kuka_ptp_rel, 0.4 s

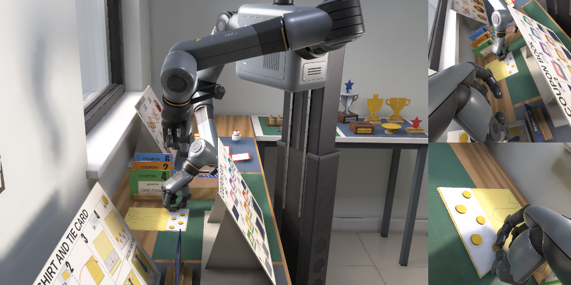R joints 1 40 -70 96 -31 -55 98, 369 -128 3, 5 -1 -100, 99 -9 5, 0, tips 17 36 107, 25 55 108, 6 44 74, -13 40 66. L joints 85 69 -90 99 124 -67 -76, 540 205 334, 8 19 -98, 37 91 21, 10, tips 17 -28 107, 26 -65 109, 6 -44 74, -13 -40 67. Torso joints 830. Base. Camera 1070 1074 717, -55 -77 -32, -82 58 1

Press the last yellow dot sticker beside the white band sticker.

R: PTP_REL {A1 2.09, A2 0.34, A3 0.76, A4 2.29, A5 12.18, A6 -1.41, A7 -7.37}
R: GRIP(0.3)
R: SET_thumb({thumb_x 0.3, thumb_y -2.6, thumb_z 0.1})
R: SET_index({index_x 0.6, index_y 4.5, index_z 0.7})
R: SET_middle({middle_x 0.0, middle_y -0.2, middle_z 1.0})
L: PTP_REL {A1 0.03, A2 0.08, A3 0.00, A4 0.12, A5 -0.01, A6 0.02, A7 0.05}
L: GRIP(10.7)
